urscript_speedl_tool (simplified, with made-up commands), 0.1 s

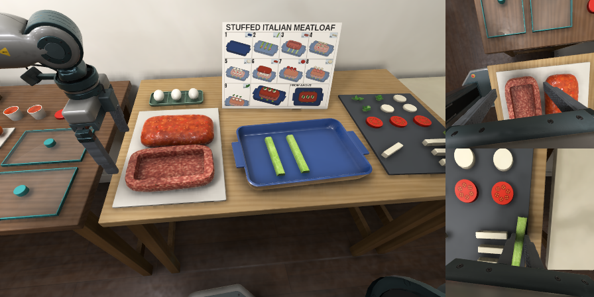R 788 515 470, 0 100 1, 100 0 -6, 23. L -265 403 348, 0 100 0, -11 0 99, 128. Base. Head -9 49. Camera 545, 0 76 65, 100 0 0

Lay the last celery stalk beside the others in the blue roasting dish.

right: speedl(in_tool([-0.007, 0.008, -0.069, 0.00, 0.00, 0.00]), a=5)
right: rq_move(212)
left: speedl(in_tool([0.000, 0.000, 0.000, 0.00, 0.00, 0.00]), a=5)
left: rq_move(0)
set_base([0.000, 0.000, 0.00])
set_head([0.00, 0.00])
